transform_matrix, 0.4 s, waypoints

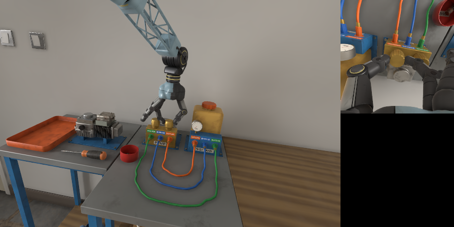R 842 -330 140, 0 1 -100, -45 89 1, 32, tips 0 -29 175, 30 116 164, 0 27 177, -30 115 165. Camera 166 -672 457, 84 42 -35, 48 -88 8
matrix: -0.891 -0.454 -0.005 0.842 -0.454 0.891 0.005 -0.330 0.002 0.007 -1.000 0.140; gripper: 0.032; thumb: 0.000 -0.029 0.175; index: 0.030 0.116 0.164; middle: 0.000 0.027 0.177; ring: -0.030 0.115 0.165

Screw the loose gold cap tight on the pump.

matrix: -0.962 0.272 -0.005 0.843 0.272 0.962 0.005 -0.329 0.006 0.003 -1.000 0.140; gripper: 0.018; thumb: 0.000 -0.005 0.166; index: 0.030 0.103 0.173; middle: 0.000 -0.011 0.161; ring: -0.030 0.104 0.172
